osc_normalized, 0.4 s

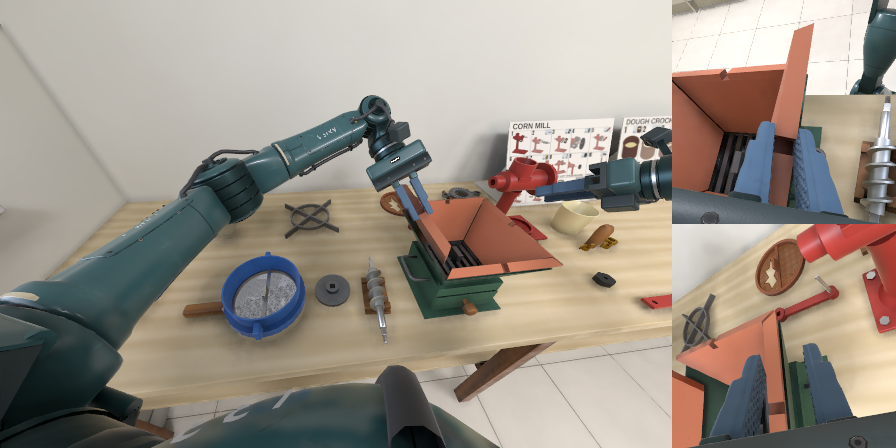R 606 -315 245, 52 59 -61, 38 -80 -45, 30. L 484 -55 242, -50 -58 -64, -31 81 -49, 16. Base. Head 14 40. Camera 112 20 500, 74 18 -64, 24 -97 0

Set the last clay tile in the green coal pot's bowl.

[0.000, 0.000, 0.000, 0.000, 0.000, 0.000, 0.46, 0.025, -0.056, -0.241, 0.000, 0.000, 0.000, 1.00, 0.000, 0.000, 0.000, 0.000, 0.000]
